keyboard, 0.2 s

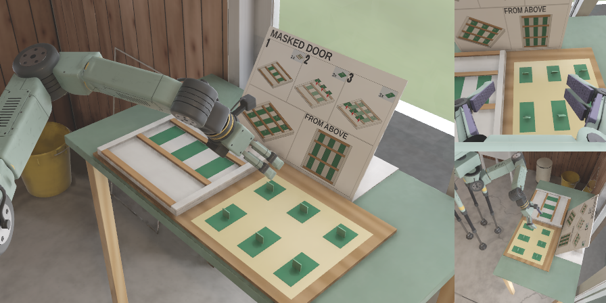R 54 703 977, 48 78 41, 63 2 -77, 120. Camera 854, 0 58 82, 100 1 0

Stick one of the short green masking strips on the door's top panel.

> a1 f1 w10 q1 l1
